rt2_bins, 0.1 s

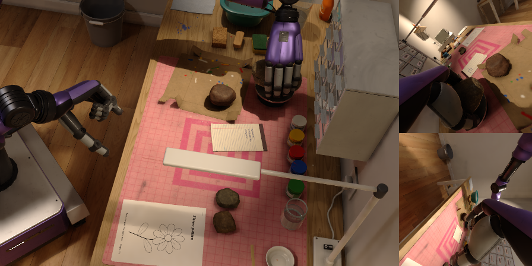R 576 331 234, 51 49 -71, -70 72 -1, 92, tips 27 1 218, 27 163 219, 11 76 130, -17 71 115, -37 68 104. L 616 1031 86, 10 8 -99, -68 73 -1, 100, tips 30 -19 218, 39 -149 222, 7 -140 220, -24 -141 214, -48 -141 191. Camera 1422 -59 1422, -45 41 -79, 60 80 7

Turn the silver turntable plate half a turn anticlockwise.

0 128 128 128 128 128 128 115 128 128 128 128 128 128 128 128 128 128 128 128 128 128 128 128 128 128 128 128 128 126 128 128 128 128 128 128 128 128 128 128 128 128 128 128 128
